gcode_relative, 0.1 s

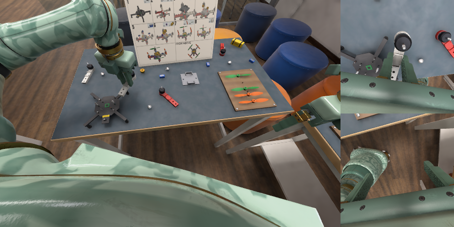R 374 -320 116, -1 1 -100, 37 -93 -1, 110. L 422 259 99, 0 0 -100, -3 -100 1, 19. Base. Head 14 62. Camera 154 16 432, 46 12 -88, 25 -97 0

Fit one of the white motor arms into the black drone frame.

T2 G91 G1 X-3.0 Y9.3 Z-10.3 A0.1 B-0.1 C-4.0 S9.3
